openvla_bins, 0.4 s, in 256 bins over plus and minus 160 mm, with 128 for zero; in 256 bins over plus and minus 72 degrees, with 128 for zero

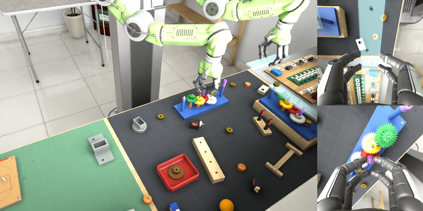R 197 -68 982, -4 70 71, -90 -34 28, 12, tips 18 -14 146, 18 15 146, -18 9 143, -18 -8 144. L 498 -207 1045, -6 73 68, -48 -62 62, 38, tips 19 26 146, 18 -27 146, -18 -27 146, -18 27 145. Base. Camera 688, 6 -72 -69

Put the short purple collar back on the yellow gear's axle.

128 127 127 128 128 128 44 128 124 128 128 131 128 128 134 130 128 121 130 128 128 128 128 128 128 46 128 128 128 128 128 128 128 128 128 128 128 128 128 128 128
